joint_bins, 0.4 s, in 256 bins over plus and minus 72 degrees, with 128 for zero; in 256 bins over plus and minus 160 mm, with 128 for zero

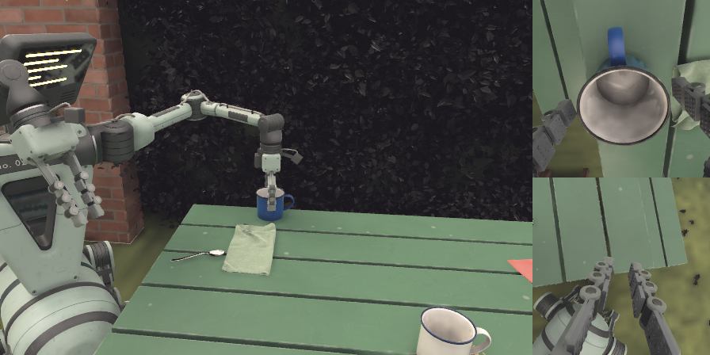R joints 140 26 -102 119 -74 67 -113, 453 33 254, 46 21 -86, 42 -91 0, 22. L joints 78 118 -78 111 96 -89 48, 272 593 48, 0 0 -100, 81 -58 0, 116. Torso joints 224. Camera 1118 -103 553, -73 58 -36, 62 78 1

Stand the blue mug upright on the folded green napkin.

128 128 128 128 128 128 128 48 128 128 128 128 128 128 128 168 128
